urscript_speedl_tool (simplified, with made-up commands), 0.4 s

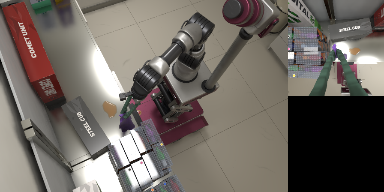R 27 1138 402, -29 93 -22, -60 0 80, 2. Camera 1837, 9 91 39, 100 -10 0

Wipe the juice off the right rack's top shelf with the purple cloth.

speedl(in_tool([0.021, 0.001, 0.012, -0.01, 0.01, 0.05]), a=5)
rq_move(253)
